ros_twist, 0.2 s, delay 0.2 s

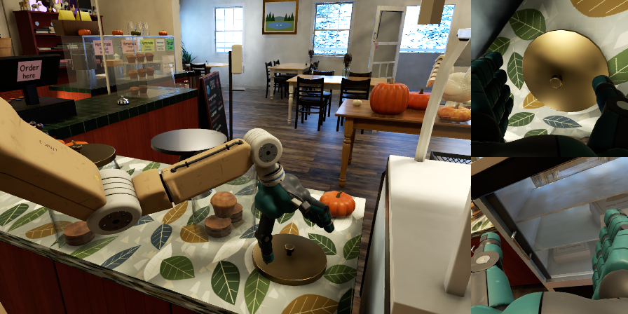R 584 -345 112, 60 78 -17, 71 -62 -34, 156, tips 0 -96 181, 43 93 184, 14 93 184, -14 93 184, -43 93 184. L 646 394 94, 36 -1 -93, -93 -12 -36, 140, tips 0 85 181, 43 -80 184, 14 -80 184, -14 -80 184, -43 -80 184. Camera 253 -210 569, 34 87 -35, 93 -36 0

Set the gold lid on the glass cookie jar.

right_twist: {linear: {x: 0.000, y: 0.000, z: 0.000}, angular: {x: 0.00, y: 0.00, z: 0.00}}
right_gripper: {position: 0.156}
right_thumb: {thumb_x: 0.000, thumb_y: 0.000, thumb_z: 0.000}
right_index: {index_x: 0.000, index_y: 0.000, index_z: 0.000}
right_middle: {middle_x: 0.000, middle_y: 0.000, middle_z: 0.000}
right_ring: {ring_x: 0.000, ring_y: 0.000, ring_z: 0.000}
right_little: {little_x: 0.000, little_y: 0.000, little_z: 0.000}
left_twist: {linear: {x: 0.004, y: 0.032, z: 0.008}, angular: {x: -0.17, y: 0.33, z: 0.47}}
left_gripper: {position: 0.108}
left_thumb: {thumb_x: 0.000, thumb_y: -0.033, thumb_z: 0.001}
left_index: {index_x: 0.000, index_y: 0.035, index_z: -0.002}
left_middle: {middle_x: 0.000, middle_y: 0.035, middle_z: -0.002}
left_ring: {ring_x: 0.000, ring_y: 0.035, ring_z: -0.002}
left_little: {little_x: 0.000, little_y: 0.035, little_z: -0.002}
